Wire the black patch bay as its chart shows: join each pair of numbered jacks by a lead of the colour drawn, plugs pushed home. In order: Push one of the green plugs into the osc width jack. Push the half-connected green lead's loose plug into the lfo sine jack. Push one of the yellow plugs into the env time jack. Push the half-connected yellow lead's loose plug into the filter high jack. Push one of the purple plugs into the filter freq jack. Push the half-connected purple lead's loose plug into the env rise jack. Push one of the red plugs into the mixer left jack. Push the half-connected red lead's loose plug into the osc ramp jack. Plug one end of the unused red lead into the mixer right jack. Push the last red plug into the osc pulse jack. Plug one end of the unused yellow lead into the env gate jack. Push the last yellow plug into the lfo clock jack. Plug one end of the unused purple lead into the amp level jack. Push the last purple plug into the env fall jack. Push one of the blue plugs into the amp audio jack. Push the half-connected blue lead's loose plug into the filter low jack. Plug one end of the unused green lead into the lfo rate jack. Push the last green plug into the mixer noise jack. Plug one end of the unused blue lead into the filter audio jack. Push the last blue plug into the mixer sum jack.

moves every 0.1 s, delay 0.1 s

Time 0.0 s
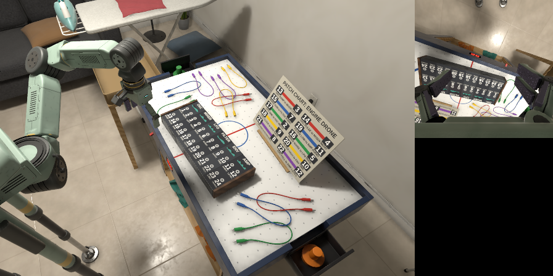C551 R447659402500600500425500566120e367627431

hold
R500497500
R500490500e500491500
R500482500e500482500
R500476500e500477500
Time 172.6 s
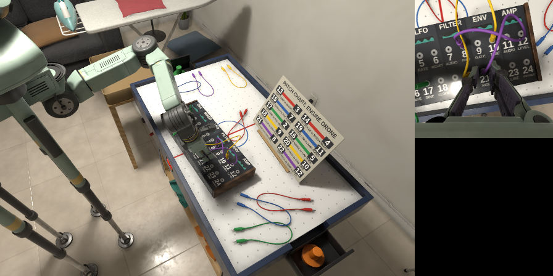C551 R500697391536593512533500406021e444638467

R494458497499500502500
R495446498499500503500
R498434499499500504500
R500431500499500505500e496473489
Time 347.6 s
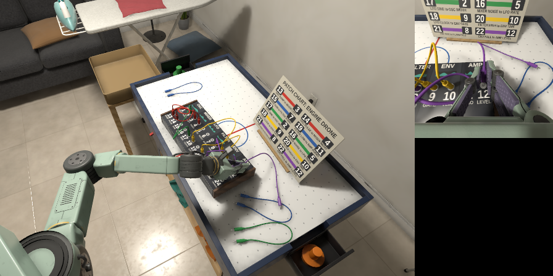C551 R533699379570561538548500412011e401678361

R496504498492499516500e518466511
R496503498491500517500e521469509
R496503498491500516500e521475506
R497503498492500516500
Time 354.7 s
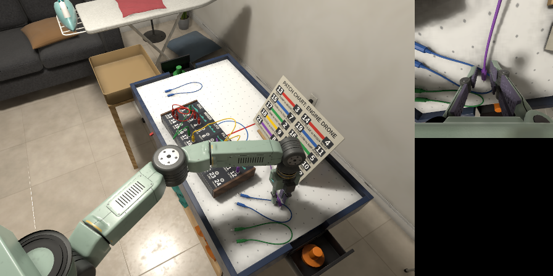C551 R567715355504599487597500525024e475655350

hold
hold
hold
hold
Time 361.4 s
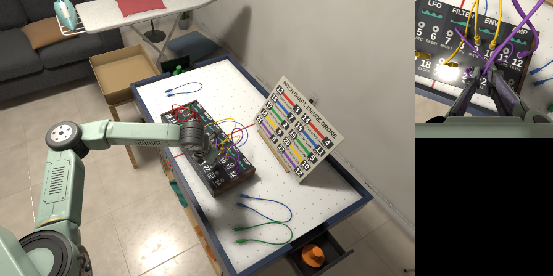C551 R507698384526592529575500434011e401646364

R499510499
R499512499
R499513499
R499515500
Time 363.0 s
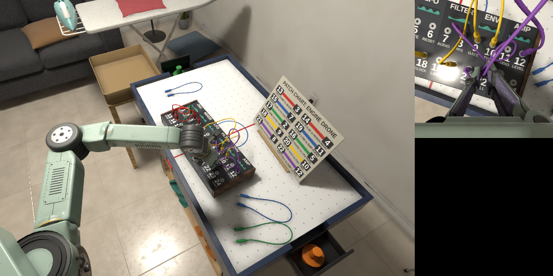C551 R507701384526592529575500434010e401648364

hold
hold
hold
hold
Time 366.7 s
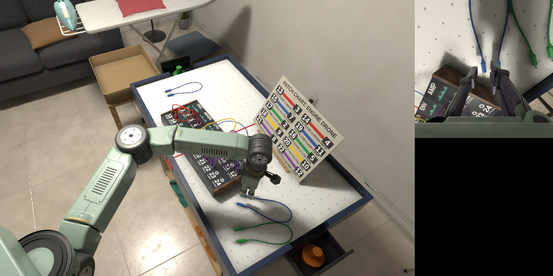C551 R539706358500600500461500408026e449647363

R501520501500490499500
R500522501500491500500
R500519500
R500513500
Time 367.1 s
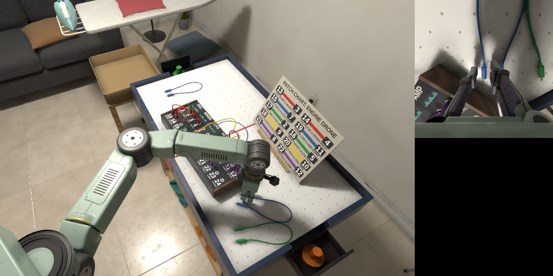C551 R539714358500600500474500403026e449651363

R500506500
hold
hold
R500500500500500500482
hold
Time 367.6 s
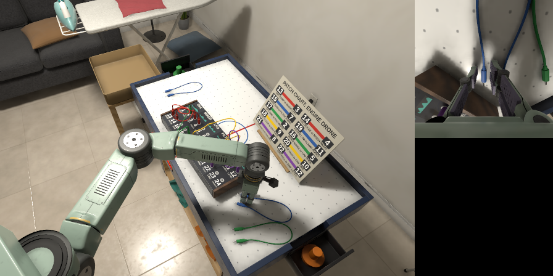C551 R539716358500600500474500403026e449652363

hold
hold
hold
hold
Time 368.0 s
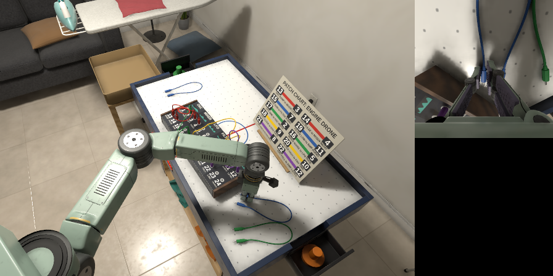C551 R539716358500600500474500403011e449652363

R500500500500500500496
hold
hold
hold
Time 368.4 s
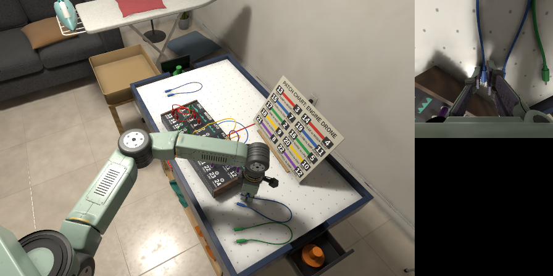C551 R539716358500600500474500403011e449652363

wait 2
R500494500
R500486500500499499500
R500475500e498491501
R500465499501498499500e498486500
R501453498502495498500
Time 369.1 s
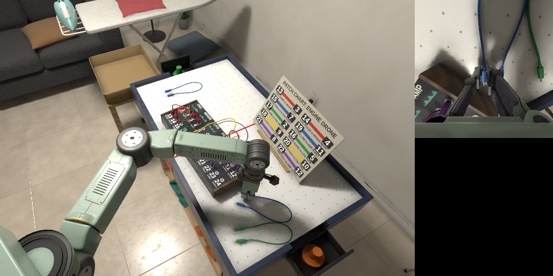C551 R539711358501600500475500403010e448650364

R501445497503493496500
R502435496504490494500
R502430494504487493500
R503430493504485492500
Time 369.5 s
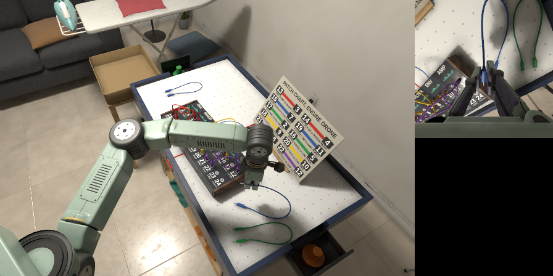C551 R540688357506600505484506401010e447639363

R503431493504484491500
R503431492504483490500
R503431492503482489500e498467489
R504430491503482489500e499468487
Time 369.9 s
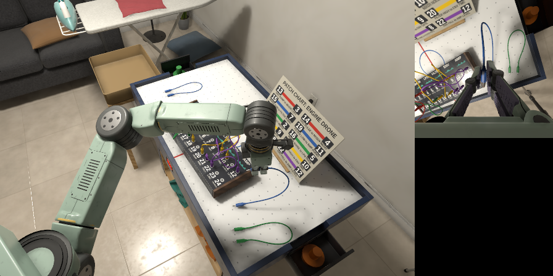C551 R541659354517598513508512401010e445624360

R504433491502483489500
R506442488502484490500
R507453486501485490500
R508471485500487492500e507491492
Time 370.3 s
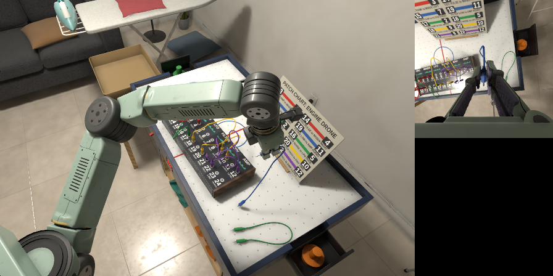C551 R543632350528594522535512407010e445610354

R508489486499489493500e511504499
R508510488498491495500e508512504
R505526492499492496500e501514508
R500537503500494496500
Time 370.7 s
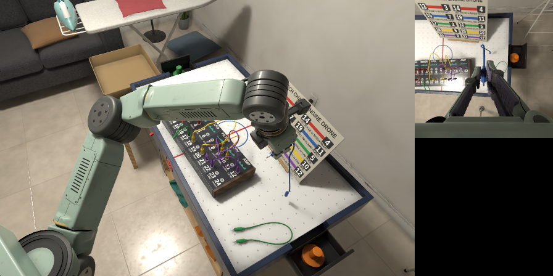C551 R546625344533591526551507414010e448609352

R495541515501496495500
R489541530502498494500
R485536541504498493500
R481528551505498491500
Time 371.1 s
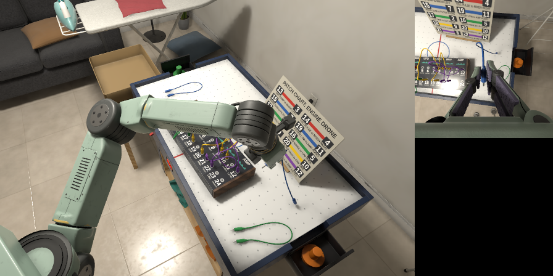C551 R544642349537588530557504418010e441618359

R478522557506498490500
R478523558507499490500
R480527554507499490500e452527506
R484534544507498489500
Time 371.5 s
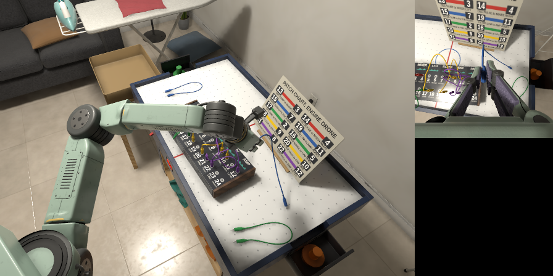C551 R536652372548579538559503420010e422630364

R488541536507498489500
R493549525506498490500
R497556518506499491500
R500555508505499492500
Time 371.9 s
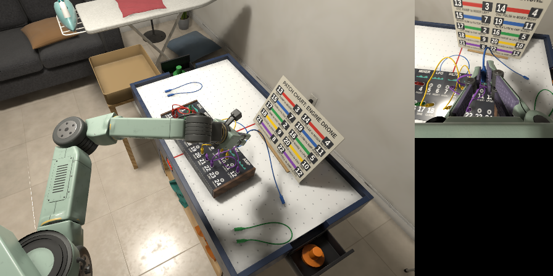C551 R531669387558567547562501421010e406645365

R501552503504499494500
R502543500502499496500
R502532501501500497500
R501521501501500498500
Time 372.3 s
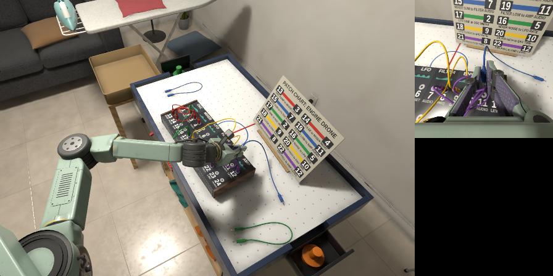C551 R531690389563559551563500422010e402662364

R500513500
R500506499
R501503500
hold
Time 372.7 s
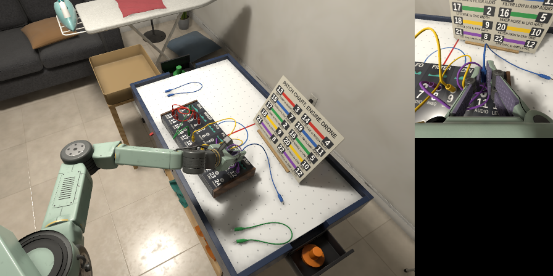C551 R531696390564557552563500422010e402668363

hold
R500500500
R501500501
R505502504
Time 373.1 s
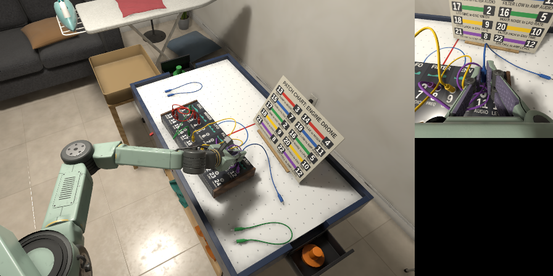C551 R531696390564557551563500422010e402668364

R509504508
R508506507
R501505501500499500500
R487503489e489501497
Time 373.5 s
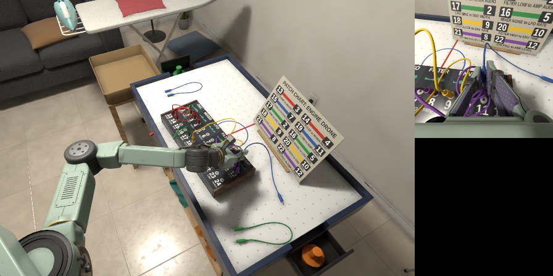C551 R534697392564557551563500422010e404668364

R474501479e476500494
R467500473e469502491
R468501473e471501491
R480500484e482501494
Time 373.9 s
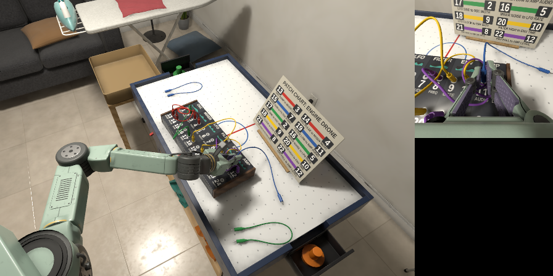C551 R525698385564557552563500423010e396669362

R491501494499501502500
R505499505
R516498514
R524496520
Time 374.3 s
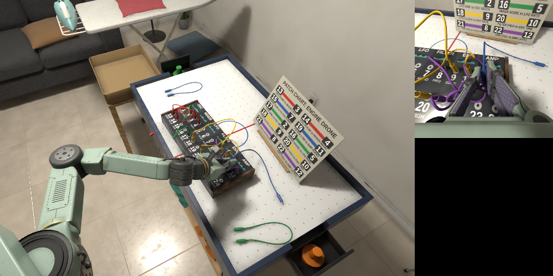C551 R522698382563557552564500423011e394669361

R524495520
R517496513
hold
hold
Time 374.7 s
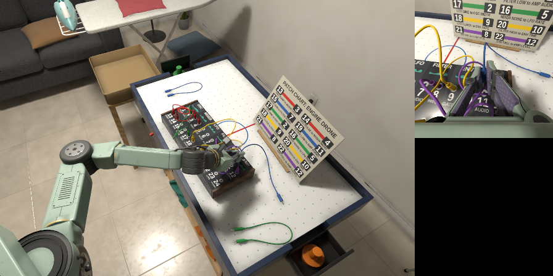C551 R530696389563558551563500422010e402667364

hold
R503502501e502498501
R505504502500500499500
R504505502
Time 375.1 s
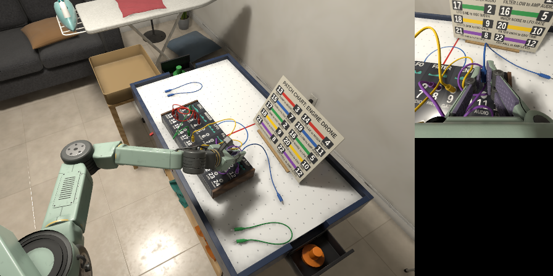C551 R531696390563558552563500422010e402667364

R500505499
R487503489
R474501478
R466500472e469503490
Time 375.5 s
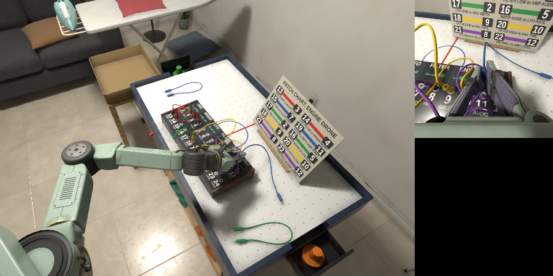C551 R530698389564557552563500422010e401669363

R466500473e469502489
R478501483e480499493
R492502494
R507501507
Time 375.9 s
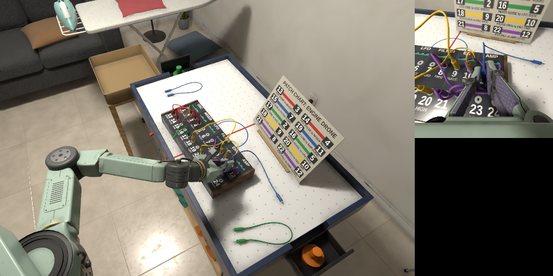C551 R519697379564556552564499423011e390670359

R520498517
R528496523
R529495524
R519496515
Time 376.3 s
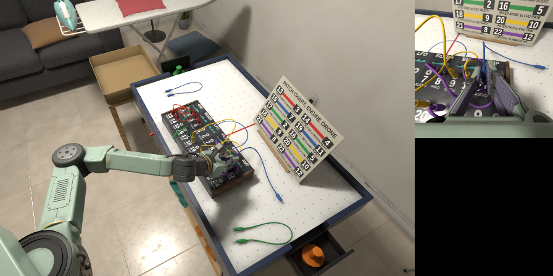C551 R526697385564558551563499422010e397669362

hold
hold
hold
R500500500
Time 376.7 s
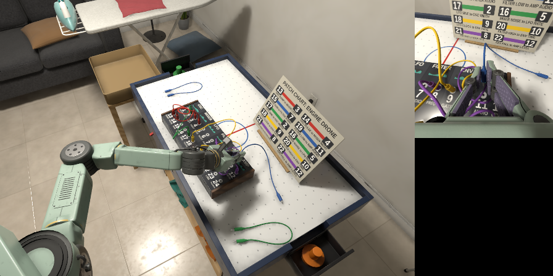C551 R531696389564557552563500422010e401668363

R500501500
R499504499e499498500
R497508497
R493506495
R491504493
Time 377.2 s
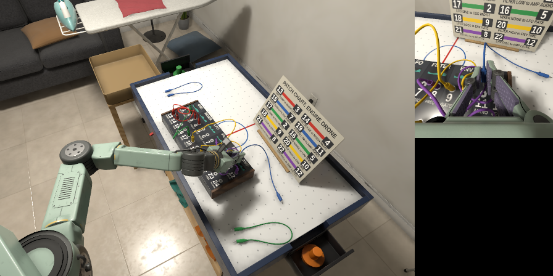C551 R530697389564557552563500422010e401668363

R493503495501500501500
R497505497
R498506498
R496508497498500501500
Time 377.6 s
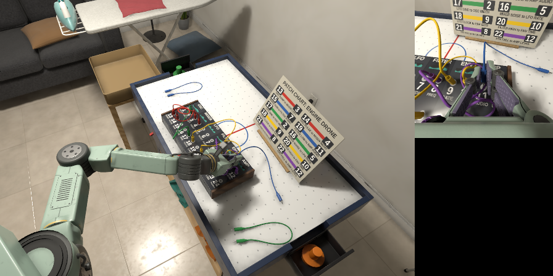C551 R528698386564557552563501422010e398669362

R496507498495500506500
R497505498491499511500
R497504497489499514500
R496503497489500514500
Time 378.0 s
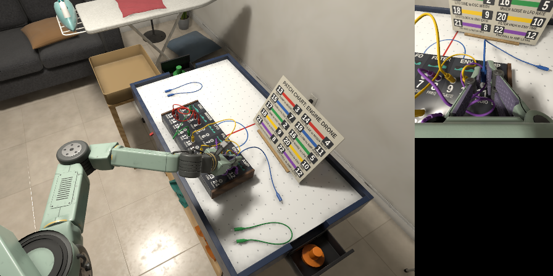C551 R527699386560563549563500422011e400666363

R495503496489500515504
R496503497489500515500
R497503498489499514500
R497502498489499514500
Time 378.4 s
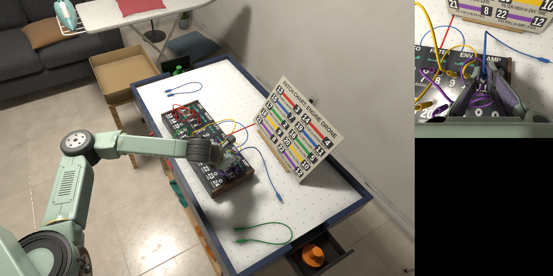C551 R526699385548579539563500422011e407656366

R497502497489500514500
R498501498490500513500
R499501498493500509500
hold
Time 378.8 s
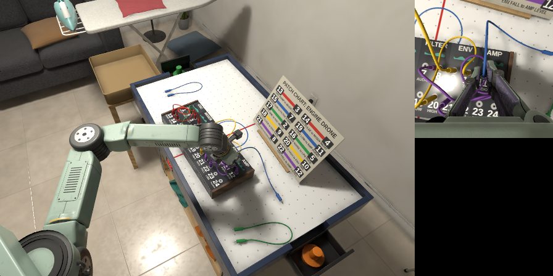C551 R526699385532591527563500423011e416651367

hold
hold
R499502499499500501490
R500504499
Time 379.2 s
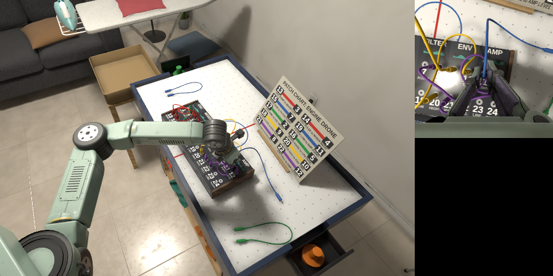C551 R526699385529592525563501423011e417650367

R500507499
R500508499
R500510499
R500512499
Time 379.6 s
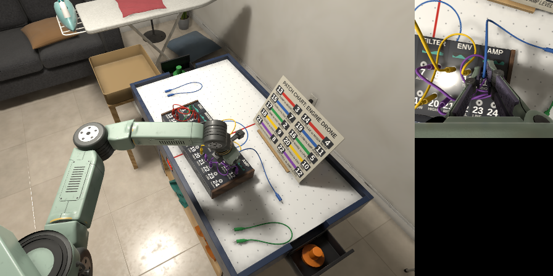C551 R526700385529592525563501423010e418650367

R500513499
R500513499
hold
hold
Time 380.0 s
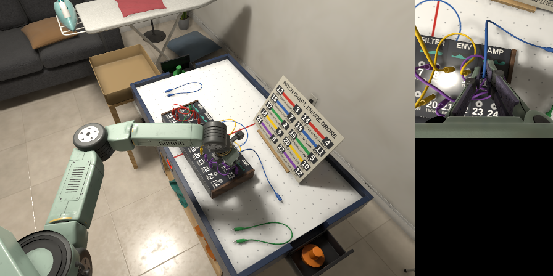C551 R526701385530592525563500423010e417651367

R500507499
R500502499499500501510
R500501499
hold
